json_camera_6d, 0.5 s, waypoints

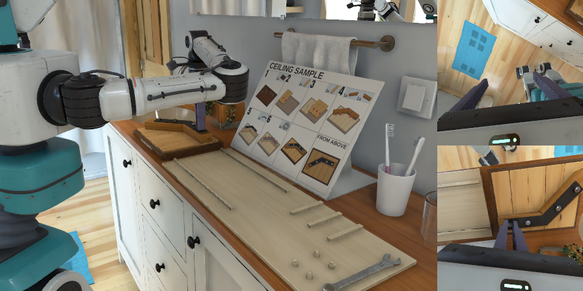R -57 -66 1186, 1 93 36, -26 -34 90, 13. L -646 -216 1184, 2 93 36, 90 14 -40, 128. Base. Camera 439, -1 -93 -36
{"right": {"position": [-0.057, -0.066, 1.186], "rotation": [-0.966, 0.103, -0.237, -0.258, -0.343, 0.903], "gripper": 0.013}, "left": {"position": [-0.646, -0.216, 1.184], "rotation": [0.428, -0.331, 0.841, 0.904, 0.139, -0.405], "gripper": 0.128}, "base": [0.000, 0.000, 0.000]}

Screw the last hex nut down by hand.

{"right": {"position": [-0.057, -0.066, 1.186], "rotation": [-0.699, -0.249, 0.671, 0.715, -0.260, 0.648], "gripper": 0.012}, "left": {"position": [-0.646, -0.216, 1.184], "rotation": [0.428, -0.331, 0.841, 0.904, 0.139, -0.405], "gripper": 0.128}, "base": [0.000, 0.000, 0.000]}
